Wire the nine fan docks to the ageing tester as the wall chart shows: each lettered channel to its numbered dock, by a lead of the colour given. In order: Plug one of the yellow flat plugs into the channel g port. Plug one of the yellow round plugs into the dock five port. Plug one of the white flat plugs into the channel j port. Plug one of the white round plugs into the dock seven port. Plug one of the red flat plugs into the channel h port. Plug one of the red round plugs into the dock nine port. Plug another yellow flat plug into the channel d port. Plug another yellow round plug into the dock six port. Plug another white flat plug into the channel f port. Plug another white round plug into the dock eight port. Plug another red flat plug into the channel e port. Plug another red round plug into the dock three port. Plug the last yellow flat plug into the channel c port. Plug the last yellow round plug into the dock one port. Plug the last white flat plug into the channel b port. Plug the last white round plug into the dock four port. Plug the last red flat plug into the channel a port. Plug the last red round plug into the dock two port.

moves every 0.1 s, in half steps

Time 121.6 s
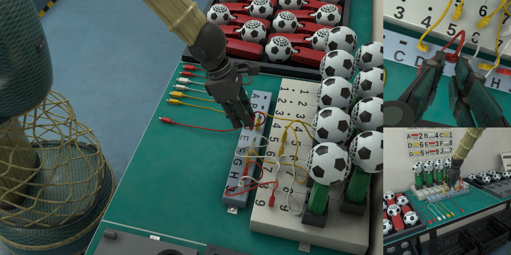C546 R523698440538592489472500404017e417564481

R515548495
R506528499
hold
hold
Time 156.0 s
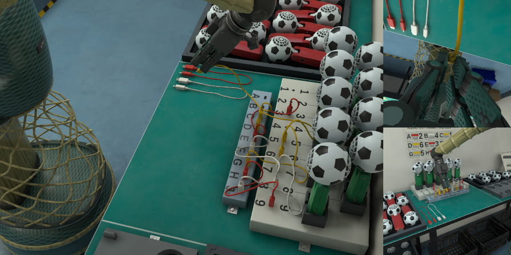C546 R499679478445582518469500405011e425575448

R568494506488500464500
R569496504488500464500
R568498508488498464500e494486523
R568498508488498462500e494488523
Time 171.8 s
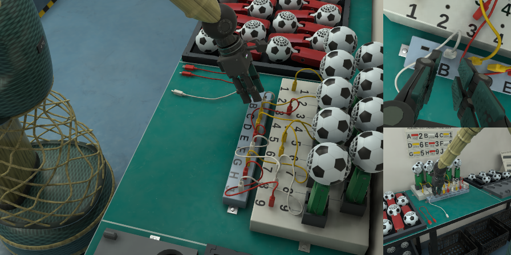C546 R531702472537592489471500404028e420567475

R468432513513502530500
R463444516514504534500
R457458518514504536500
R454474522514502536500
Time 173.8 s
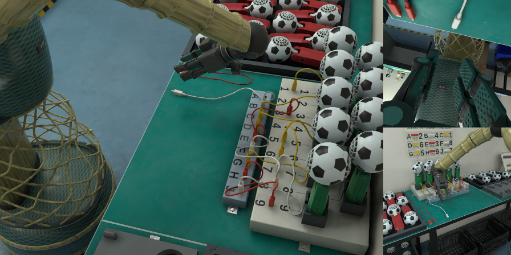C546 R487696492426557536457501410032e437591442

R479556509513502530500
R486554509509502521500
R488540507505502512500
R491518504
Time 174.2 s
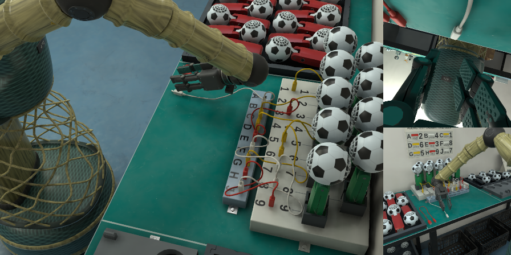C546 R483707493418541541455500411032e445604440

hold
R500498502
R501500502
hold
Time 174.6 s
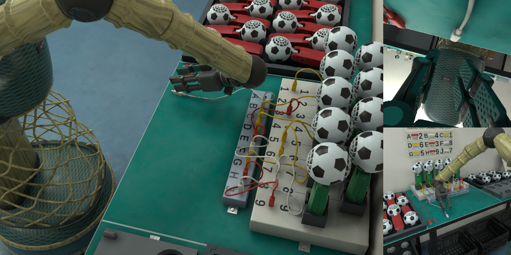C546 R483707494418540541455500411032e445604440

R500500500500500500487
R500516500
R500538502500498500500
R500544500
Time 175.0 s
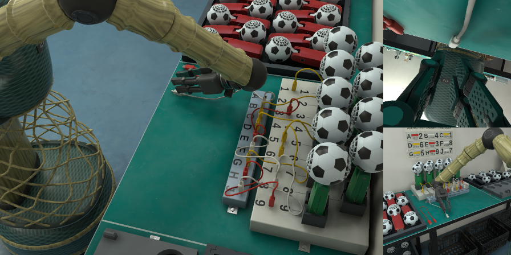C546 R483710494418540541455500411019e446606441

R502536500
R500518500
R500506502
R500502502498500500481
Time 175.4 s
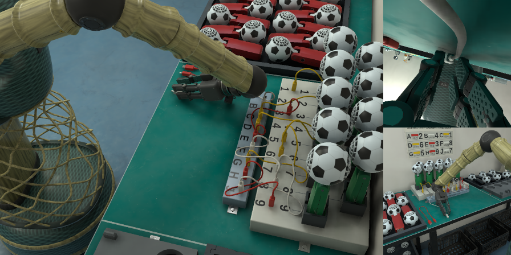C546 R483716494418540540456500410019e448610441

hold
hold
hold
hold
hold
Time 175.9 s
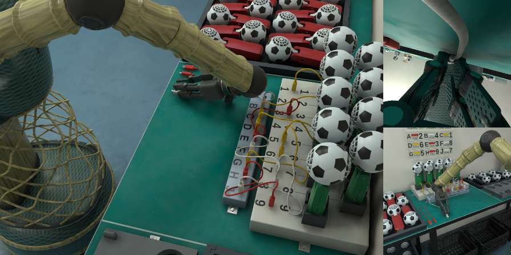C546 R483716494418540540456500410011e448609441

R503474497499500496500
R507446496498500491500
R509420496494500484500
R511408497491498479500
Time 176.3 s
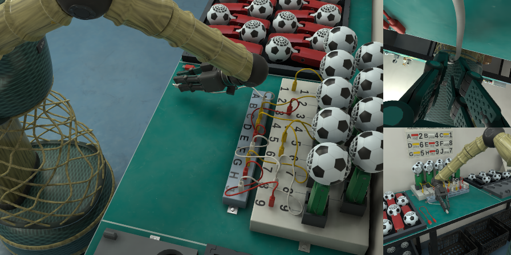C546 R484709493420545540456501410011e443601441

R516404494488496474500
R519406488489496471500
R530416476487498468500e446432503
R543432465487498468500
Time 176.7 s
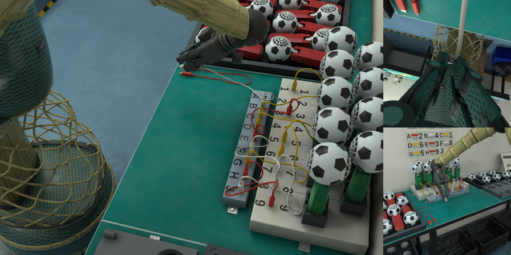C546 R490686490433566533458502409011e430583443

R553456459487496468500
R557476458486496466500
R555488458486496466500
R554490455486496466500
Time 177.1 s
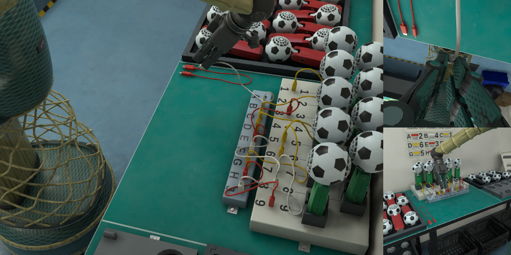C546 R502679481451584524461504408011e425576444

R554494455486498466500
R553496457486498466500
R552498457486496466500
R553498459484496463500
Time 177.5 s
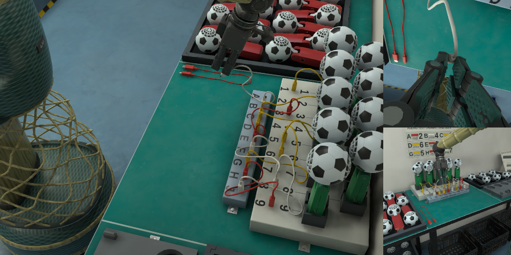C546 R514678471473595514464504407011e421572446

R553498457486496464500
R552500455486498466500e484486498
R555502451486498466500
R559504452486496466500
